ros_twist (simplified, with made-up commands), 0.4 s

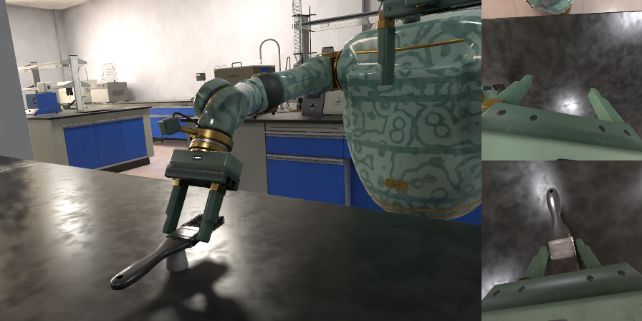R 754 -5 895, 52 19 -83, 34 -94 0, 55. L 526 241 1101, 0 0 -100, 0 100 0, 110. Camera 1008 455 1105, -61 -77 -21, -77 63 -6

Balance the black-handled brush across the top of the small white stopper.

right_twist: {linear: {x: -0.001, y: 0.000, z: 0.006}, angular: {x: 0.00, y: 0.00, z: 0.00}}
right_gripper: {position: 0.078}
left_twist: {linear: {x: 0.000, y: 0.000, z: 0.000}, angular: {x: 0.00, y: 0.00, z: 0.00}}
left_gripper: {position: 0.110}
